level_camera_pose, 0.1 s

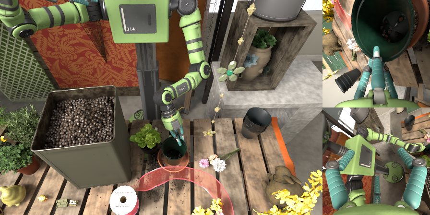R -208 224 639, 80 48 36, 38 5 -92, 102. L 80 780 430, 36 81 -47, -90 44 6, 8. Camera 867, -1 78 63, 100 2 0
R448556410580548536538505408102 L520695357536581453410544506008

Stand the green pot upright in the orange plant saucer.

L520695357536581454410543506030
